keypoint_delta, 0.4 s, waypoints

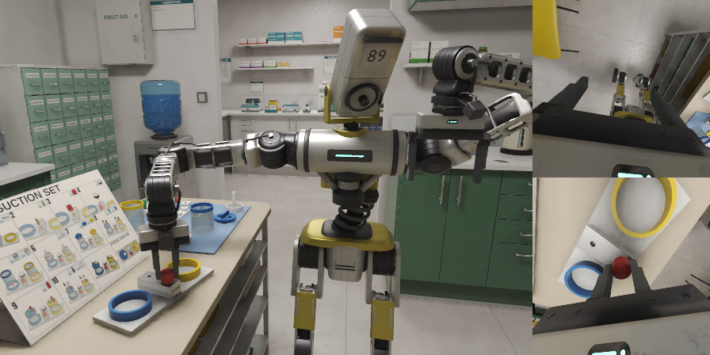R -246 449 834, 0 100 0, 92 0 39, 31. L 345 187 723, 0 100 0, -98 0 22, 110. Base. Camera 520, 0 25 97, 100 1 0

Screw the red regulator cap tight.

R500501500489499492512499506 L500500500 B500500500
